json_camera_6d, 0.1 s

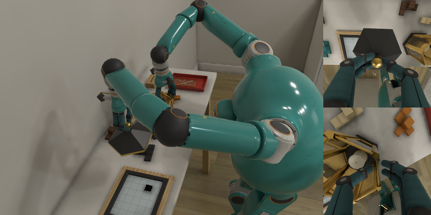R 23 -43 1343, 13 72 68, 74 -53 41, 19, tips 0 -19 145, 12 17 146, -12 18 147. L -125 61 1057, 9 75 66, 33 -65 69, 14, tips 0 18 144, 12 -12 146, -12 -15 146. Base. Camera 984, -10 -75 -65
{"right": {"position": [0.023, -0.043, 1.343], "rotation": [-0.660, -0.451, 0.601, 0.739, -0.532, 0.413], "gripper": 0.019, "thumb": [0.000, -0.019, 0.145], "index": [0.012, 0.017, 0.146], "middle": [-0.012, 0.018, 0.147]}, "left": {"position": [-0.125, 0.061, 1.057], "rotation": [-0.938, -0.154, 0.309, 0.333, -0.646, 0.688], "gripper": 0.014, "thumb": [0.000, 0.018, 0.144], "index": [0.012, -0.012, 0.146], "middle": [-0.012, -0.015, 0.146]}, "base": [0.000, 0.000, 0.000]}

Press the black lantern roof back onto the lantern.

{"right": {"position": [0.021, -0.052, 1.336], "rotation": [-0.660, -0.451, 0.600, 0.739, -0.532, 0.413], "gripper": 0.021, "thumb": [0.000, -0.019, 0.145], "index": [0.012, 0.019, 0.146], "middle": [-0.012, 0.018, 0.147]}, "left": {"position": [-0.120, 0.052, 1.065], "rotation": [-0.938, -0.154, 0.309, 0.333, -0.646, 0.687], "gripper": 0.000, "thumb": [0.000, -0.009, 0.131], "index": [0.012, 0.011, 0.134], "middle": [-0.012, 0.014, 0.130]}, "base": [0.000, 0.000, 0.000]}
